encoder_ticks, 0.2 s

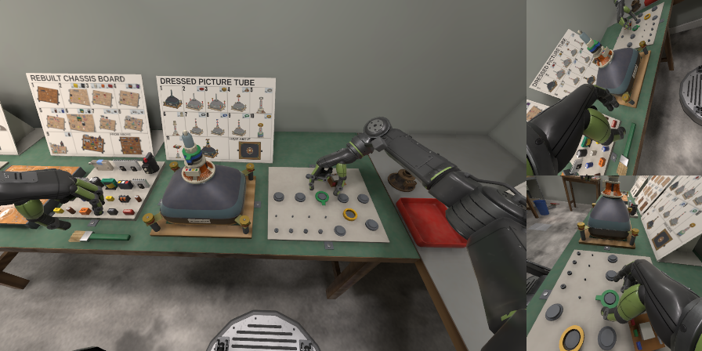R joints 68 35 -68 58 117 -88 -47, 496 -176 44, -48 13 -87, 26 97 1, 38, tips 15 10 124, 15 83 126, 6 44 74, -10 40 66, -21 39 60. L joints 94 109 -82 123 114 -68 -33, 305 389 169, 1 1 -100, -70 71 0, 41, tips 15 -19 124, 24 -75 125, 7 -75 125, -10 -40 66, -22 -40 59. Torso joints 305. Base. Head 2 47. Camera 101 4 526, 68 2 -73, 3 -100 0
2825,2452,1271,2712,3381,1052,1513,38,15,10,124,15,83,126,6,44,74,-10,40,66,-21,39,60,3112,3287,1113,3449,3346,1276,1671,41,15,-19,124,24,-75,125,7,-75,125,-10,-40,66,-22,-40,59,305,0,0,2048,2068,2583

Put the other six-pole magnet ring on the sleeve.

2818,2449,1271,2709,3376,1060,1504,39,15,10,124,15,84,126,6,44,74,-10,40,65,-21,39,59,3112,3286,1113,3449,3346,1276,1671,41,15,-19,124,24,-75,125,7,-75,125,-10,-40,66,-22,-40,59,305,0,0,2048,2068,2583
